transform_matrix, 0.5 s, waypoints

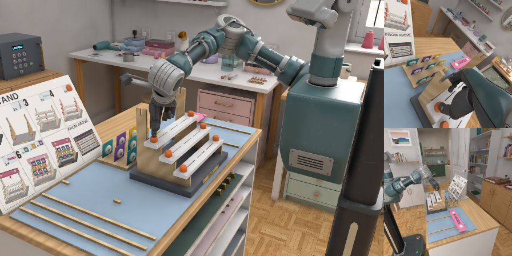R 486 98 180, 10 3 -99, 50 -87 2, 32, tips 15 22 124, 24 69 125, 7 69 125, -10 40 66, -21 39 60. Base. Camera -57 938 624, 41 -82 -40, -89 -46 4
matrix: 0.862 0.498 0.095 0.486 0.497 -0.867 0.035 0.098 0.100 0.018 -0.995 0.180; gripper: 0.032; thumb: 0.015 0.022 0.124; index: 0.024 0.069 0.125; middle: 0.007 0.069 0.125; ring: -0.010 0.040 0.066; little: -0.021 0.039 0.060
base: 0.000 0.000 0.000

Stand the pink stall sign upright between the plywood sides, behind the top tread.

matrix: 0.831 0.548 0.092 0.485 0.548 -0.836 0.032 0.081 0.095 0.024 -0.995 0.200; gripper: 0.030; thumb: 0.015 0.024 0.125
